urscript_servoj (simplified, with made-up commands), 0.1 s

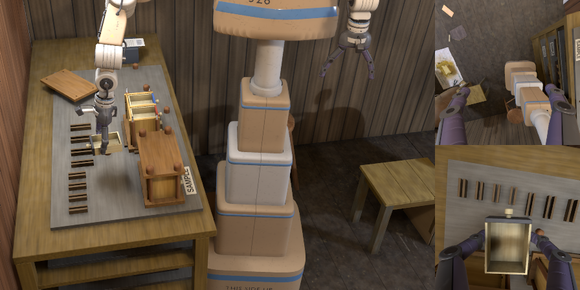R joints 75 52 -112 57 -55 1 -100, 404 -556 152, 5 -15 -99, -94 -34 0, 65, tips 0 -41 146, 0 41 146. L joints 115 26 -100 110 -84 21 -97, 360 195 418, 0 0 -100, 0 -100 0, 126, tips 0 75 146, 0 -74 147. Torso joints 747. Base. Camera 1759 -211 1205, -79 2 -61, -1 100 4
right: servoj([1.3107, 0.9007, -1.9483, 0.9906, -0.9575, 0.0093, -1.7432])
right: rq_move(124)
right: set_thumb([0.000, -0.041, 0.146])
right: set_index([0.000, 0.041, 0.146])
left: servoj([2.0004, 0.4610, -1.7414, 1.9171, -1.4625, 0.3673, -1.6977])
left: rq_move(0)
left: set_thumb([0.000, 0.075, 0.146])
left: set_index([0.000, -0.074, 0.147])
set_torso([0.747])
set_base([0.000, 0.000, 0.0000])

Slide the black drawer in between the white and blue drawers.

right: servoj([1.3504, 0.9268, -1.9622, 1.0422, -0.9826, 0.0038, -1.6572])
right: rq_move(155)
right: set_thumb([0.000, -0.014, 0.140])
right: set_index([0.000, 0.002, 0.135])
left: servoj([2.0016, 0.4610, -1.7404, 1.9182, -1.4632, 0.3685, -1.6966])
set_base([0.000, 0.000, 0.0006])
